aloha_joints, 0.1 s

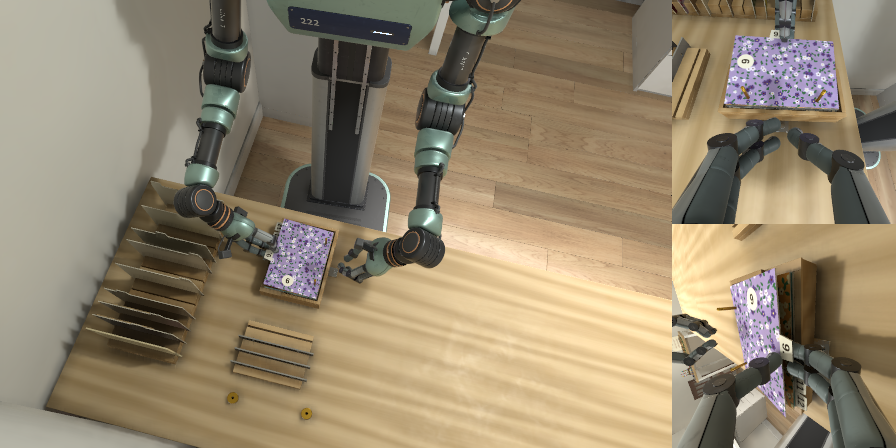R joints -2 6 83 49 -80 86, 411 -120 63, 6 67 -74, -6 -73 -68, 5, tips 0 -11 144, 12 11 146, -12 11 146. L joints 4 -3 83 34 -91 -6, 423 72 86, -6 -61 -79, -100 9 0, 7, tips 0 12 145, 12 -12 147, -12 -11 147. Torso joints 887. Base. Camera 872 54 1245, -43 -2 -90, -15 99 5
[0.066, -0.057, 1.452, 0.602, -1.580, -0.103, 0.05, 0.000, 0.012, 0.145, 0.012, -0.012, 0.147, -0.012, -0.011, 0.147, -0.035, 0.101, 1.445, 0.856, -1.403, 1.508, 0.04, 0.000, -0.011, 0.144, 0.012, 0.011, 0.146, -0.012, 0.011, 0.146, 0.887, 0.000, 0.000, 0.000]

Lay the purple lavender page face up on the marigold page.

[0.066, -0.057, 1.452, 0.602, -1.580, -0.103, 0.05, 0.000, 0.012, 0.145, 0.012, -0.012, 0.147, -0.012, -0.011, 0.146, -0.051, 0.105, 1.540, 0.749, -1.456, 1.586, 0.03, 0.000, -0.011, 0.144, 0.012, 0.010, 0.146, -0.012, 0.010, 0.146, 0.887, 0.000, 0.000, 0.000]
